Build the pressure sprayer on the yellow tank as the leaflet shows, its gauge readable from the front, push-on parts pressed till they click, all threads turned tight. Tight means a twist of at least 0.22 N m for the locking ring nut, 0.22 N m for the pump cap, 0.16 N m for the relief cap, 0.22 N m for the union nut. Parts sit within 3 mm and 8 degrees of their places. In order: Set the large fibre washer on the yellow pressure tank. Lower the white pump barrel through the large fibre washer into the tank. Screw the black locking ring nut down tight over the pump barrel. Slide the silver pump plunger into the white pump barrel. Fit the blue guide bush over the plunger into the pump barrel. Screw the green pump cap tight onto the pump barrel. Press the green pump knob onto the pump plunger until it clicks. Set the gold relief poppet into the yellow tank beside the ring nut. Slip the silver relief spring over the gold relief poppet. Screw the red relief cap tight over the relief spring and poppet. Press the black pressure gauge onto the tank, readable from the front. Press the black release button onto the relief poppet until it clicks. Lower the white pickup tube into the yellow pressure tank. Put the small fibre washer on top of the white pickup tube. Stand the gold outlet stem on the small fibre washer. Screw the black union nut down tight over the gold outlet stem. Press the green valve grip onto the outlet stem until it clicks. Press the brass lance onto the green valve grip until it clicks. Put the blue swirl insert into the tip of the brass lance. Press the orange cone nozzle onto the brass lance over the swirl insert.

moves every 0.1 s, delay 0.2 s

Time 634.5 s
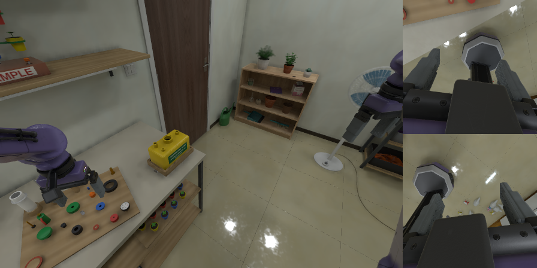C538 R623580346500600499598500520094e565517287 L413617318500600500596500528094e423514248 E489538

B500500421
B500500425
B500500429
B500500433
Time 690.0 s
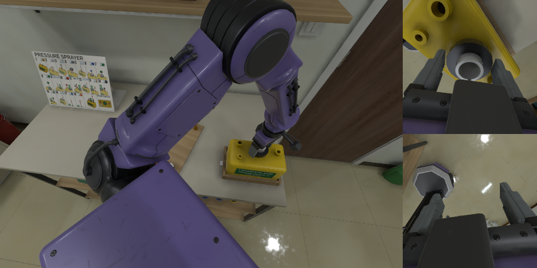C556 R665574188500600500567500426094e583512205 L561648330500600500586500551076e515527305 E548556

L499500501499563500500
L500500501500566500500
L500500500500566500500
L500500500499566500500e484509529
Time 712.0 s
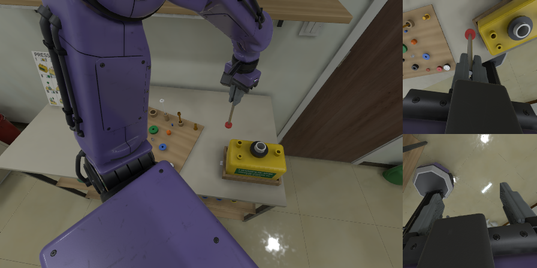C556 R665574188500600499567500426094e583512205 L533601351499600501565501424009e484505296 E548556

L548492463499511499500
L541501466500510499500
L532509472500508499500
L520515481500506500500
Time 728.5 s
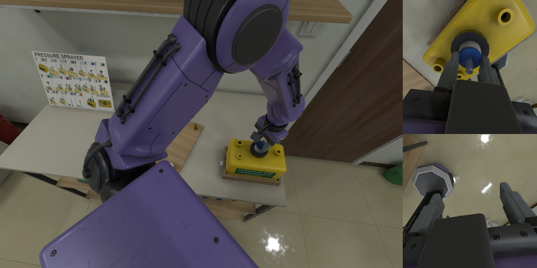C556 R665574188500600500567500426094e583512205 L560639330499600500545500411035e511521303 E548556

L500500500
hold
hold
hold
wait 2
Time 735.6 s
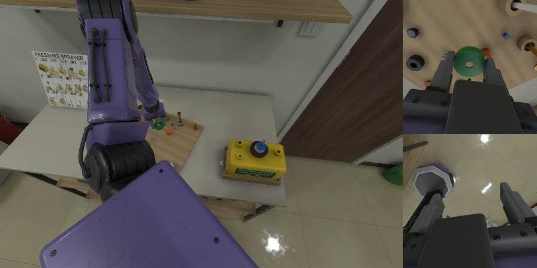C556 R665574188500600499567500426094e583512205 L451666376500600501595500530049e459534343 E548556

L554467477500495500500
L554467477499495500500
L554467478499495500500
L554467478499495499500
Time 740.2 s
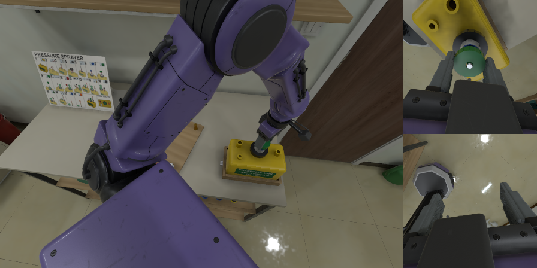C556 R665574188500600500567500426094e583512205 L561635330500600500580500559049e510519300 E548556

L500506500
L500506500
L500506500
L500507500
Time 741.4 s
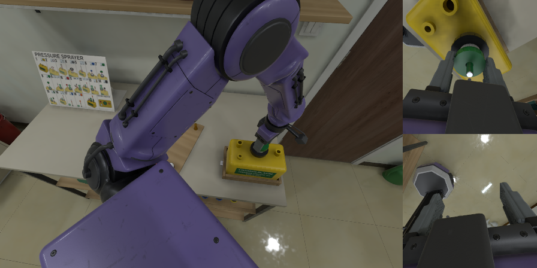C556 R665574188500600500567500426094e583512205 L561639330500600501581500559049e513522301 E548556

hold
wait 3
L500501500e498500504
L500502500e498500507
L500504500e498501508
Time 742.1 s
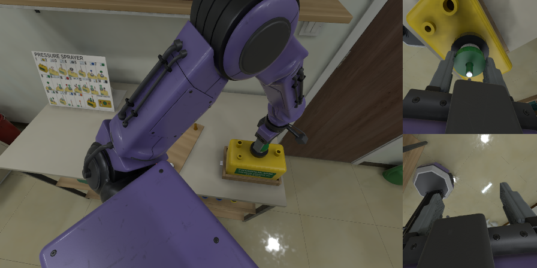C556 R665574188500600500567500426094e583512205 L561639330500600500581500559049e513522301 E548556

Le499501506
hold
hold
hold
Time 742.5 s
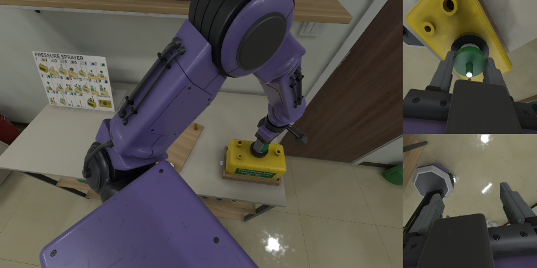C556 R665574188500600500567500426094e583512205 L561640330500600501580500559049e512522303 E548556

L500501500
L500501500500501500500
L500501500500509500500
L500501500500521500500
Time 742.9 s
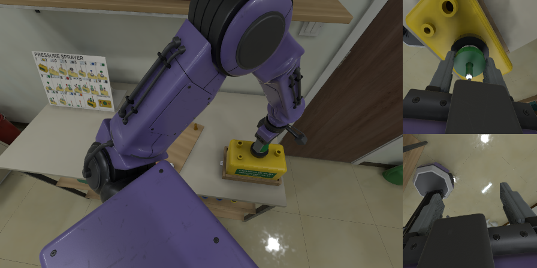C556 R665574188500600500567500426094e583512205 L561640330500600500580500559049e512522303 E548556

L500501500500539500500
L500501500500554500500
L500501500500564500500
L500501500499567500500
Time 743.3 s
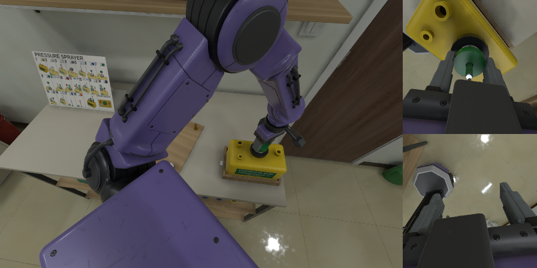C556 R665574188500600500567500426094e583512205 L561640330500600500592500540049e511522306 E548556

L500501500499568500500e484507532
L500501500499568500500
L500501500500568501500
L500501500500568501500e483513531
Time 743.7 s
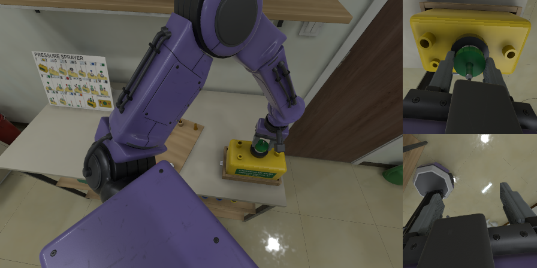C556 R665574188500600500567500426094e583512205 L561640330500600501593500463049e506523315 E548556

L500501500500567501500
L500501500500567501500
L500501500500567501500
L500500500500568501500e485520527
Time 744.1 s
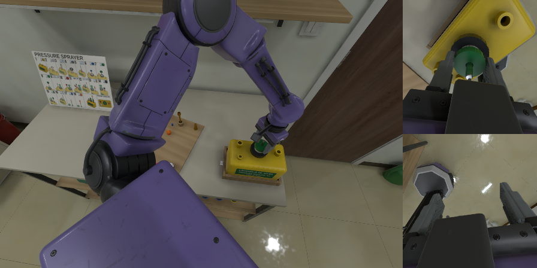C556 R665574188500600500567500426094e583512205 L561640330500600500535500406049e500527326 E548556

L500500500500568501500
L500500500500567500500
L500500499500567500500
L500500499500567500500e488523520
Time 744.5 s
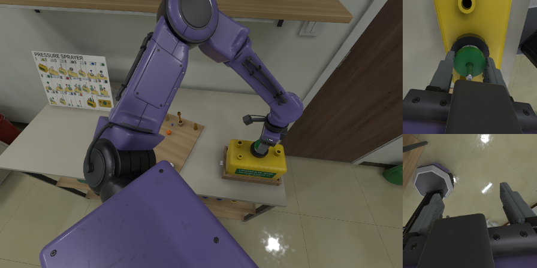C556 R665574188500600500567500426094e583512205 L561640330500600501454500411049e495534335 E548556

L501500499500568500500
L501500499499567500500
L501500499499567501500e491522514
L500500500500567501500
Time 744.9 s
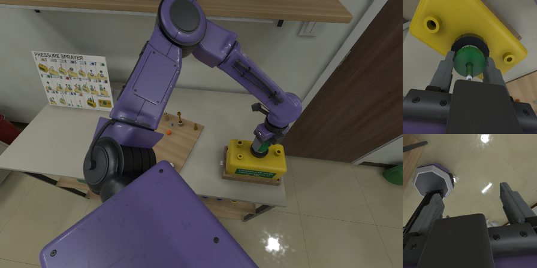C556 R665574188500600500567500426094e583512205 L561640330500600501403500474049e490541342 E548556

L500500500500568501500
L500500500500567501500e493521510
L500500500500558501500
L500500500500546501500
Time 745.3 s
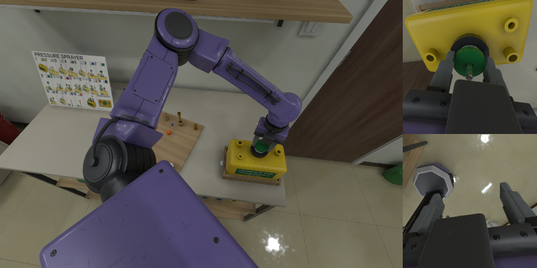C556 R665574188500600500567500426094e583512205 L561640330500600500416500554049e487548347 E548556

L500500500500529500500
hold
hold
hold
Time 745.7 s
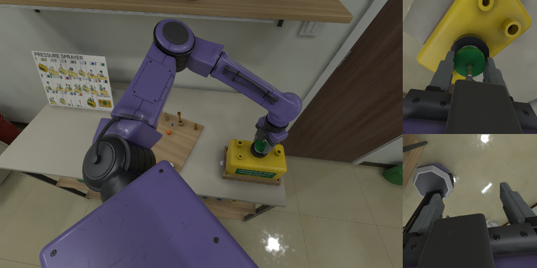C556 R665574188500600500567500426094e583512205 L561640330500600500461500592049e485554349 E548556

L501499499501489500510
L501499499501475500509
L501500500501457501500e506489495
L500501500500445500500
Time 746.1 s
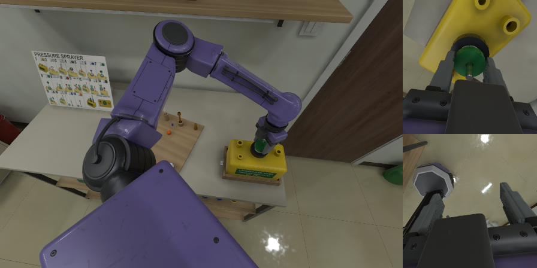C556 R665574188500600499567500426094e583512205 L561640330500600500462500593053e485554349 E548556

L500500500500437500500
L500500500500434500500
L500499500500433500500e508481489
L500500500500434500500
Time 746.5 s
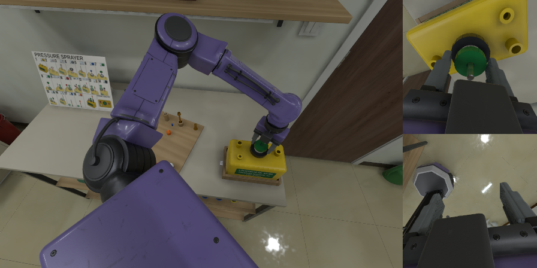C556 R665574188500600499567500426094e583512205 L561641330500600500416500555058e487549347 E548556

L500500500500434500500
L500500500500434500500
L500499500500433499500e511479483
L500499500501434500500
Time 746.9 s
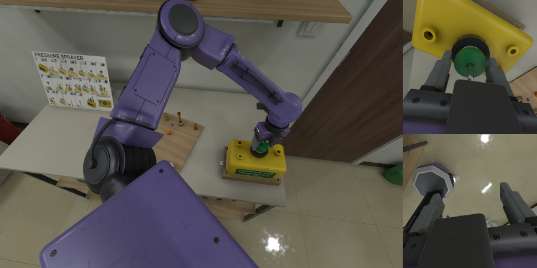C556 R665574188500600499567500426094e583512205 L561641330500600500403500476058e491542342 E548556

L499499500500434500500
L500500500500434500500e513481478
L500500500500433499500
L500500500500434500500
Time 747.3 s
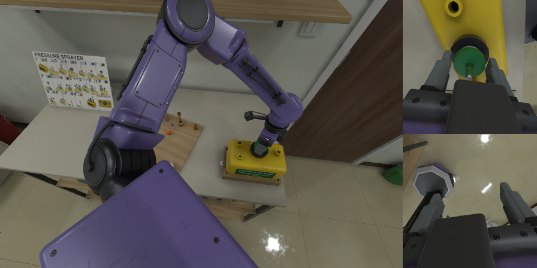C556 R665574188500600499567500426094e583512205 L561641330500600500451500413058e495534335 E548556

L499500500500434500500
L500500500500434500500e515487474
L500500500500434500500
L500499500500434500500
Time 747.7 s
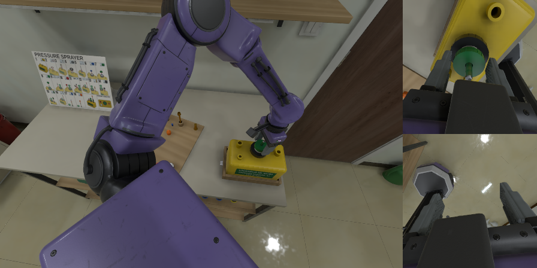C556 R665574188500600499567500426094e583512205 L561641330500600500530500405058e500528326 E548556

L500499501501434500500
L499500500501434500500e514493472
L500500500501434499500
L499500500500436499500
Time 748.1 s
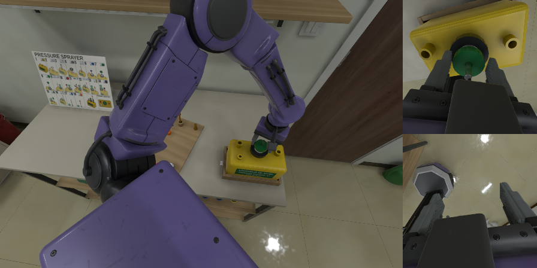C556 R665574188500600499567500426094e583512205 L561641330500600500590500457058e506524316 E548556

L500500500500445499500
L500500500500458500500
L500500500500475500500
hold
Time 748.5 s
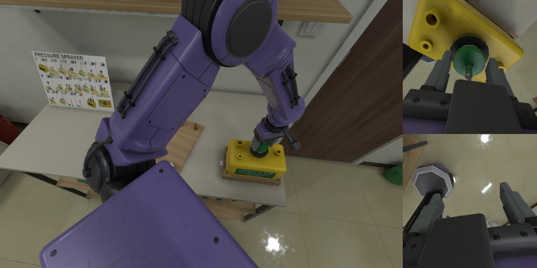C556 R665574188500600499567500426094e583512205 L561640330500600501594500533058e510522307 E548556

hold
hold
L500500500500512500485
L500500500500525500500
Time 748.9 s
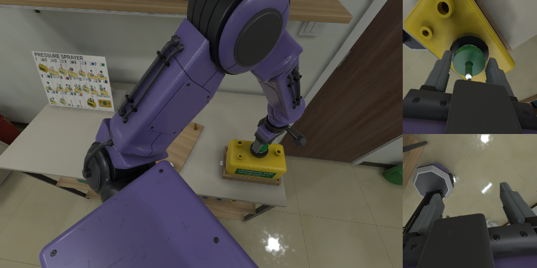C556 R665574188500600500567500426094e583512205 L561640330500600500585500553058e512522304 E548556

L500500500500543500500
L500500500500556500500
L500500500500564500500e485504530
L501500500499566501500
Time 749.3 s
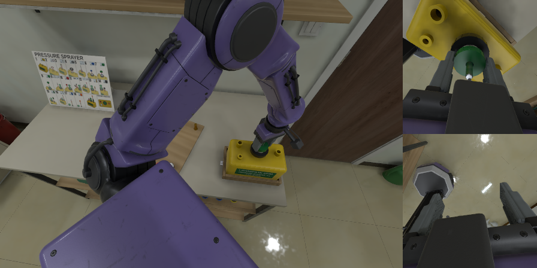C556 R665574188500600500567500426094e583512205 L561640330500600501595500530049e511522307 E548556

L501500500499566501500
L501500500499566501500
L501501500500566500500
L501501500500566500500e485513529
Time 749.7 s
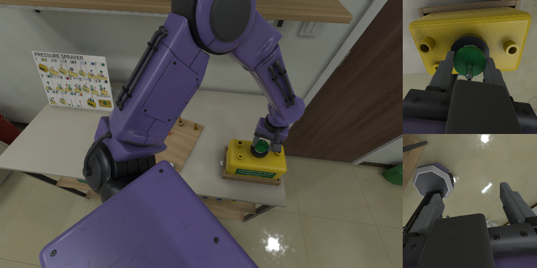C556 R665574188500600500567500426094e583512205 L561640330500600500588500453049e505524317 E548556

L501500500500566500500
L501500500500566500500
L501501500500566500500e485519526
L501501499500567500500
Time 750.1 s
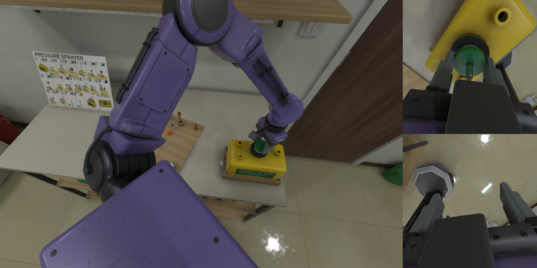C556 R665574188500600500567500426094e583512205 L561641330500600500526500403049e500528328 E548556

L501501499500567500500
L501501499500566500500e487522522
L501501499500566500500
L501501499500566500500
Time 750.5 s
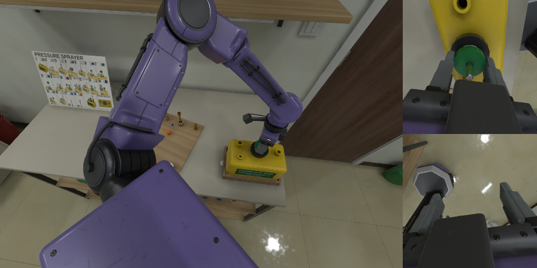C556 R665574188500600500567500426094e583512205 L561641330500600500447500415049e495535336 E548556

L501501499500567500500e489523517
L501501499500567501500
L501501499499566501500
L500501499499566501500e492522512
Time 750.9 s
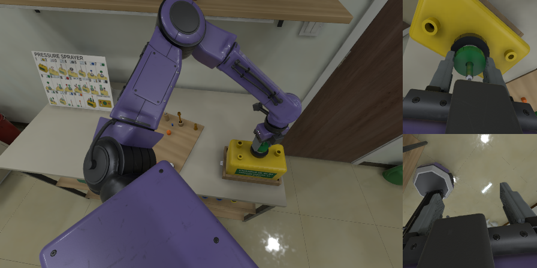C556 R665574188500600500567500426094e583512205 L561641330500600501402500481049e490542343 E548556

L500501499500566501500
L500501499500565501500
L500501499500555501500e495516507
L500501499500543501500
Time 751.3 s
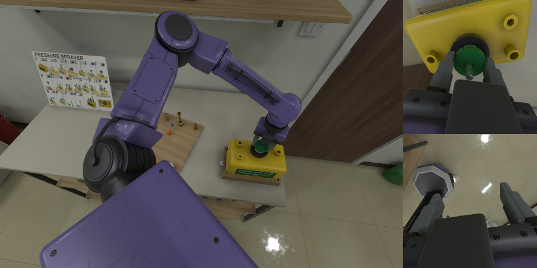C556 R665574188500600500567500426094e583512205 L561641330500600500419500558049e487550347 E548556

L500501499500525501500
hold
L500501499501503500500
hold
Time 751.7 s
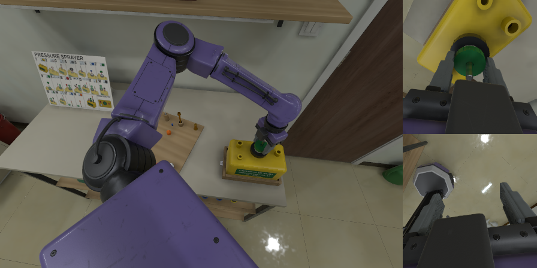C556 R665574188500600500567500426094e583512205 L561641330500600500463500593049e485555349 E548556

hold
hold
L500501499500488500510
L500501499500475500509
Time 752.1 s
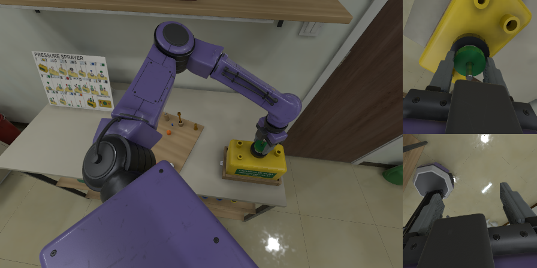C556 R665574188500600499567500426094e583512205 L561641330500600500466500594049e485555349 E548556

L500500500500457500500e505489495
L500499500500445500500
L499499500500437500500e506483492
L499500500500434500500
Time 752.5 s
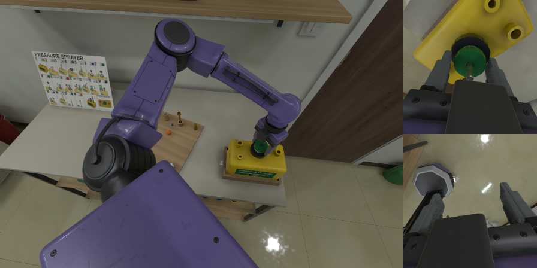C556 R665574188500600499567500426094e583512205 L561641330500600500443500582058e486552348 E548556

L500500500500433500500
L500500500500433500500e510480487
L500499500500433500500
L500500500500434500500e510481485
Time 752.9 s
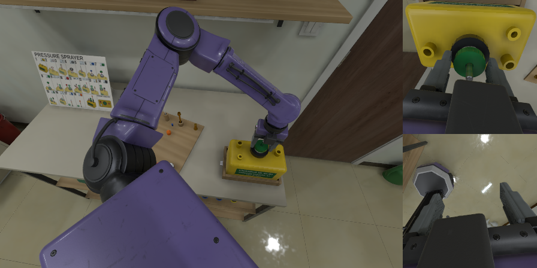C556 R665574188500600499567500426094e583512205 L561641330500600500401500517058e489546345 E548556

L500500500500434500500
L500500500500434500500e512481482
L500499500500433500500
L500499500500433500500
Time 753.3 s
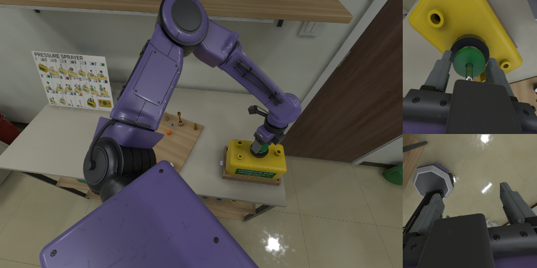C556 R665574188500600499567500426094e583512205 L561641330500600500420500440058e492538340 E548556

L500500500500433500500e515481477
L500500500500434500500
L499500500500434500500
L499500501500434500500
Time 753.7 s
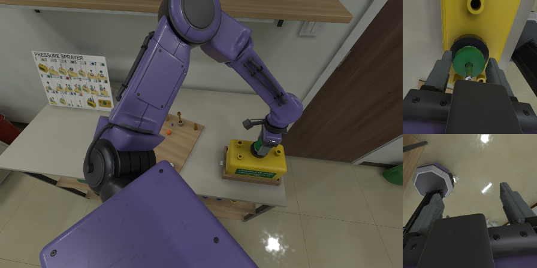C556 R665574188500600499567500426094e583512205 L561641330500600500490500400058e497531332 E548556

L499499501500434500500e515488473
L500499500500434500500
L500500500500434500500
L500500500501433500500e515493472
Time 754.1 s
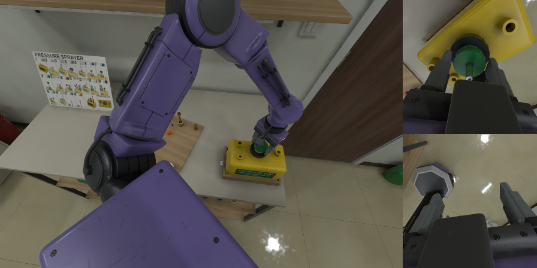C556 R665574188500600499567500426094e583512205 L561641330500600500566500425058e503526322 E548556

L500500500501434500500
L500499500501435500500
L499500500500445499500
L500500500500458499500
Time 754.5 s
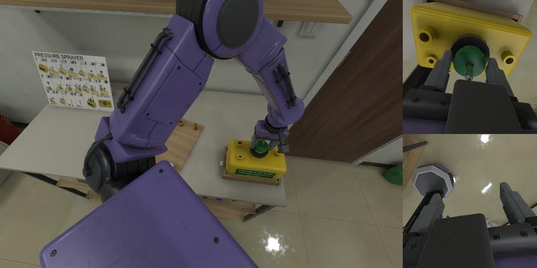C556 R665574188500600499567500426094e583512205 L561641330500600500600500497058e508523312 E548556

L500500500500476499500
L500500500500489500500
hold
hold
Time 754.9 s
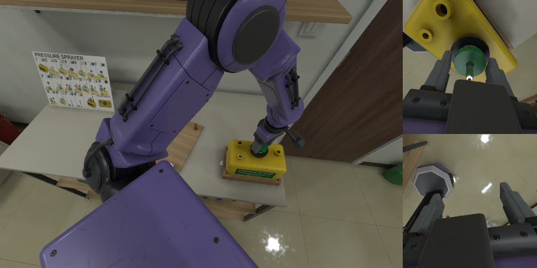C556 R665574188500600500567500426094e583512205 L561641330500600501586500552058e512523305 E548556

hold
L499500500500512500485
L499500500500525500500
L499500500500543500500
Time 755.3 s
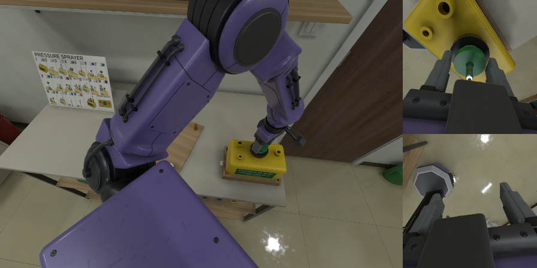C556 R665574188500600500567500426094e583512205 L561641330500600500584500554058e512523305 E548556

L500500500500555501500e487503525
L500500500500564501500
L500500500499566501500
L500500500499567501500
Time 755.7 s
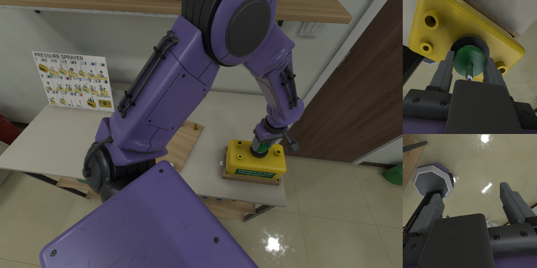C556 R665574188500600500567500426094e583512205 L561641330500600501599500513049e509523310 E548556

L500500500499566501500
L500500500500566501500
L500500500500566501500e485514529
L501500500500567500500
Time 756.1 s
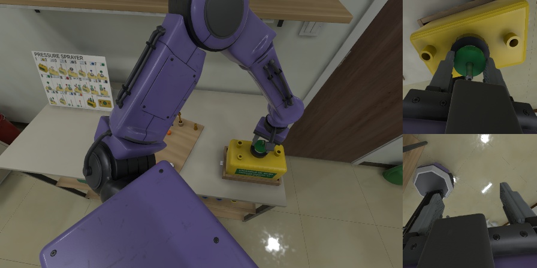C556 R665574188500600500567500426094e583512205 L561641330500600500577500436049e504525320 E548556

L501500500500567500500
L501500500500566500500
L501500500500566500500e485520525
L501500499500566500500
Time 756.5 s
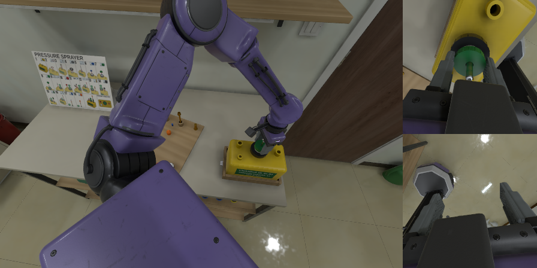C556 R665574188500600500567500426094e583512205 L561641330500600500506500400049e498530330 E548556

L501500499500566500500
L501500499500566500500e488522519
L501500499499567500500
L501500499499567500500
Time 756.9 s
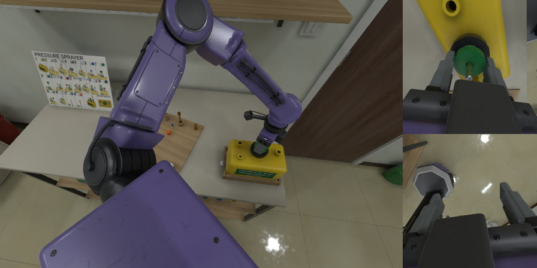C556 R665574188500600500567500426094e583512205 L561641330500600501431500427049e493537338 E548556

L500500499499567501500e490522515
L500500499500566501500
L500500499500566501500
L500500499500566501500e493521510
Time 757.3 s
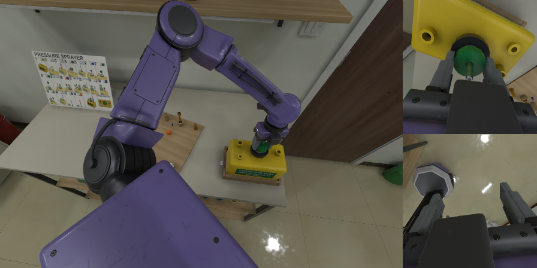C556 R665574188500600500567500426094e583512205 L561641330500600501400500501049e489545344 E548556

L500500499500565501500
L500500499500556501500
L500500499500543501500
L500500499500525501500
